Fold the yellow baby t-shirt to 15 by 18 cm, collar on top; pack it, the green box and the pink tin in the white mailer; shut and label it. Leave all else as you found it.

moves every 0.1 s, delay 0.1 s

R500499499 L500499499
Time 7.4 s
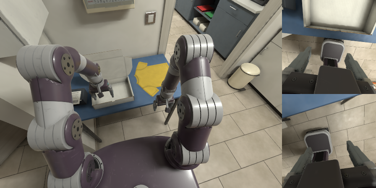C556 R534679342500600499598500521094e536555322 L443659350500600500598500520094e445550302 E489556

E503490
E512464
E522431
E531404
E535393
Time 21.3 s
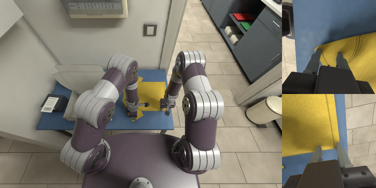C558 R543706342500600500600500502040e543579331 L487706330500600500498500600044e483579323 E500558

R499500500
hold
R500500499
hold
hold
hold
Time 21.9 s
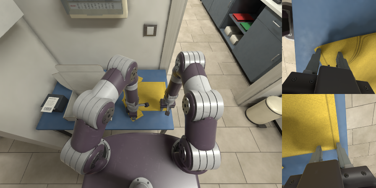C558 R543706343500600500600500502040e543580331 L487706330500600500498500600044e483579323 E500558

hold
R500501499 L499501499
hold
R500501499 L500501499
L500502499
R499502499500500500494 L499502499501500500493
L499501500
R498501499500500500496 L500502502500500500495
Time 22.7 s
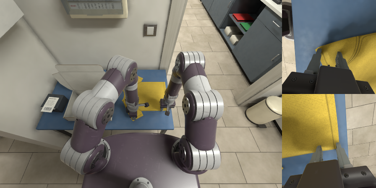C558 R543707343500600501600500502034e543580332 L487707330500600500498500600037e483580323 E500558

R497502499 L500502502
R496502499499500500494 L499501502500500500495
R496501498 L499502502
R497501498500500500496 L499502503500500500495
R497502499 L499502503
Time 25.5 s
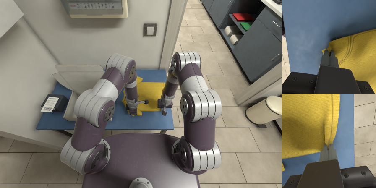C558 R538706343500600501600500501003e540580331 L487707335500600500498500600004e482580325 E500558

hold
hold
R500502499
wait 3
R499501499
hold
R500502499
hold
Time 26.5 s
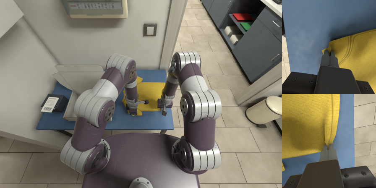C558 R538706343500600501600500501003e540580331 L487707335500600500498500600004e482580325 E500558

hold
hold
R500501499
hold
hold
R499502499
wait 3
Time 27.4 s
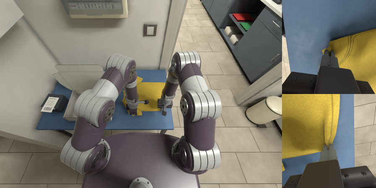C558 R538706343500600501600500501003e540580331 L487707335500600500498500600004e482580325 E500558

R500501499
hold
R500502499
hold
hold
hold
hold
hold
hold
R500501499
hold
R500502499
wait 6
R500501499
hold
hold
R499498501498499500500 L499495502
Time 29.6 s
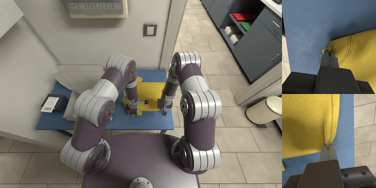C558 R538706343500600501600500501003e540580331 L487707335500600500498500600004e482580325 E500558

R499494502497499500500 L499488505
R500492503497500500500 L500485507
R500492503497500500500 L500486507
R500492503497500500500e501496504 L499487508e498495498
R500492504497500500500 L499488509
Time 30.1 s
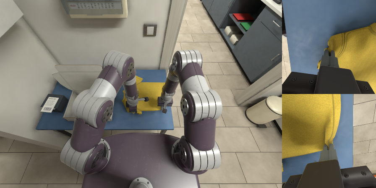C558 R538704344500600496600500502003e540578331 L487701338500600500498500600004e480575324 E500558

R499494505497500500500 L499489511
R499494506497500500500 L499490512
R500494506497500500500 L500491513
R500495506497500500500 L500492513
R500496506497500500500 L499493514
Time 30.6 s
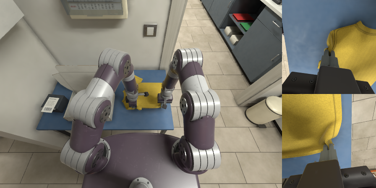C558 R538701347500599490600500501003e540577332 L487696344500600500498500600004e478573323 E500558

R500496507497499500500 L499494515501500500500
R499497507497499500500 L500496514
R499498507497500500500 L500497515
R500498507497500500500 L499498515
R500498507497500500500 L499499515
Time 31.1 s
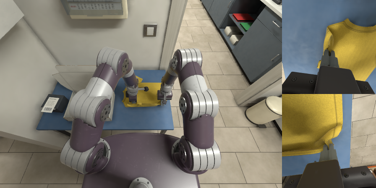C558 R538700351500599484600500502003e541579333 L487694353500600500498500600004e476573325 E500558

R500500507497500500500 L500501515
R500501507497500500500 L500502514
R500501506497500500500 L500503514
R500501506497500500500 L499505513
R500502506497500500500 L499506512
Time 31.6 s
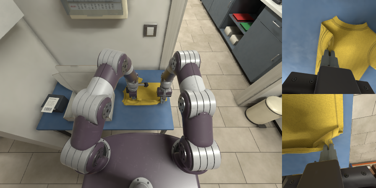C558 R538700356500597477600500502003e541583335 L486695362500600500498500600004e475578329 E500558

R499503506498500500500 L500506512
R499504505497500500500 L500508511
R500504505497500500500 L499509510
R500504504497499500500 L499510509
R500505503497499500500 L500511508
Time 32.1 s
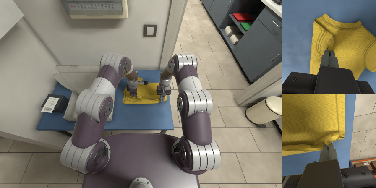C558 R538702359500596471600500502003e541589338 L486700368500600500498500600004e474585332 E500558

R499506503497500500500 L500512507
R500506502498500500500 L500512505
L500507503
R500501499 L499502500
hold
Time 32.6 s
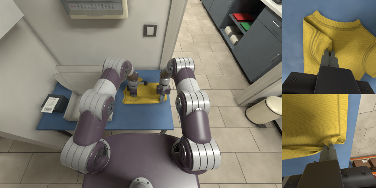C558 R538705360500595467600501502003e541594339 L486706372500600500498500600004e474590333 E500558

hold
hold
R501500500500500500510 L500499500500500500508
R503500500500500499514 L500499501500500500512
R504500499 L500499502
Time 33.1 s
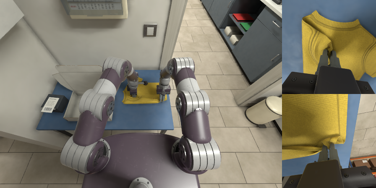C558 R539705361501595467600500502017e542594339 L486706372500600500498500600016e474591334 E500558

R503499499500500500507 L500498502500500500504
R503500499
R504500499500500500506 L500499501500500500504
R504499499 L499499502
R503499499500500500506 L499498502501500500504
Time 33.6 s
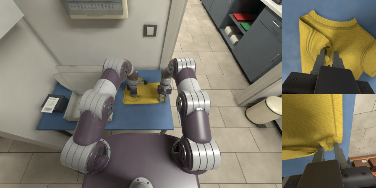C558 R540705361500594467600500502030e543594339 L486706373500600500498500600024e474591334 E500558

R503500499 L500498502
R504500499500500500506 L500499501500500500504
R504499499 L500499501
R503498499 L500498502
R502495500 L500494501
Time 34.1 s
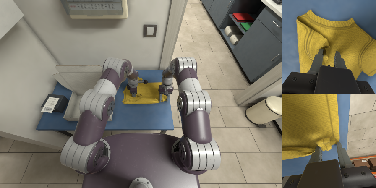C558 R542705361500594467600501502042e544594339 L486705374500600500498500600032e474591334 E500558

R501489502 L499491500
R500483506 L499486501
R499480510502500499497 L499483503500500500504
R499478515506500499500 L500480507
R499479520509501500497 L501479509500500500503
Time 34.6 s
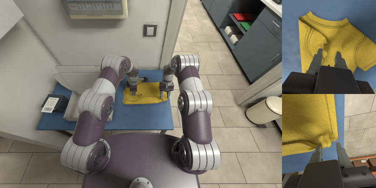C558 R543696366501596471600500502039e544588338 L486698377500600500498500600036e473587333 E500558

R498483522510501500500 L502481511
R498487521509500500500 L503485511
R499491517507500500500 L503489510
R499495512505500500500 L502492507
R499497506 L501496503
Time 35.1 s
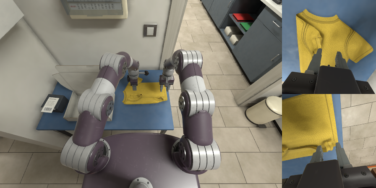C558 R542691375500599484600500502037e544583336 L487691382500600500498500600039e473585333 E500558

hold
hold
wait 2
B502500500
B504501500
B506501500
